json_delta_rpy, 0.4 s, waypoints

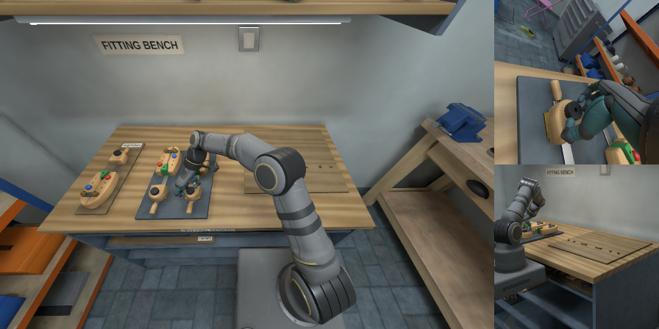R 368 381 56, 0 0 -100, -65 76 0, 22, tips 14 16 91, 14 64 92, 5 36 62. Base. Head 0 49. Camera 17 159 624, 65 0 -76, 0 -100 0

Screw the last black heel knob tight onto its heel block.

{"arm": {"position": {"x": -0.7, "y": -1.4, "z": -1.7}, "rotation": {"roll": 0.0, "pitch": 0.0, "yaw": 25.3}, "index": {"index_x": 0.0, "index_y": 0.2, "index_z": -0.7}, "middle": {"middle_x": 0.0, "middle_y": -0.2, "middle_z": -0.6}}, "base": {"forward": 0.0, "left": 0.1, "turn_left": 0.0}}
